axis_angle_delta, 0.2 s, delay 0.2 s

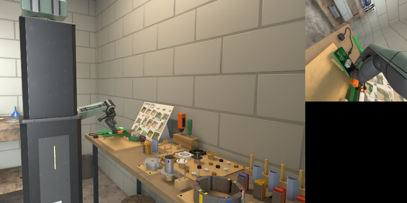R 264 -486 67, 4 -46 -88, 100 -3 6, 10, tips 20 35 148, 21 75 150, 8 54 76, -14 52 68. Base. Camera -1209 154 431, 83 -56 -9, -56 -83 1

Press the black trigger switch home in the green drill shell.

position: 0.0 0.0 0.2; rotation: -0.87 0.46 0.19 0.1; gripper: 0.0; thumb: 0.2 1.8 -0.6; index: 0.3 -1.7 -0.6; middle: 0.0 -0.1 0.1; ring: 0.0 0.0 0.0
base: 0.0 0.0 0.0
